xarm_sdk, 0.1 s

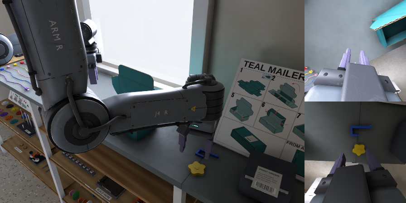R 341 -346 67, 0 0 -100, 26 -96 0, 65. L 406 187 120, 1 0 -100, -71 -71 0, 30. Base. Camera -153 -593 565, 66 54 -52, 63 -78 -2
right.set_servo_cartesian([340.6, -345.6, 67.3, -180.0, -0.1, 15.3])
right.set_gripper_position(589)
left.set_servo_cartesian([406.2, 187.2, 120.2, -179.8, -0.3, -44.9])
left.set_gripper_position(270)
base.move(0.0, 0.0, 0.0)

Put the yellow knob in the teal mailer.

right.set_servo_cartesian([338.3, -363.6, 62.7, -180.0, 0.0, 17.4])
left.set_servo_cartesian([414.6, 187.3, 123.3, -179.8, -0.3, -53.8])
base.move(0.0, 0.1, 0.0)
